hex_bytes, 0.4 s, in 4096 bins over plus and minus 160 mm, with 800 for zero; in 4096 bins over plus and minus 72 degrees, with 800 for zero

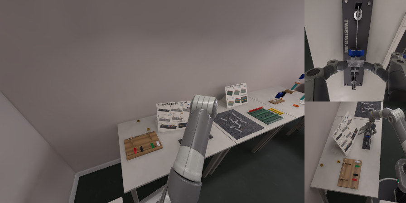R 432 779 624, -3 100 7, -34 -7 94, 40, tips 0 -32 158, 30 109 170, 0 32 160, -30 106 170. Camera 849, 0 55 84, 100 0 0

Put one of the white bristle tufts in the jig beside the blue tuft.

7F0800831800800800D54800800800800800800800800800800800800
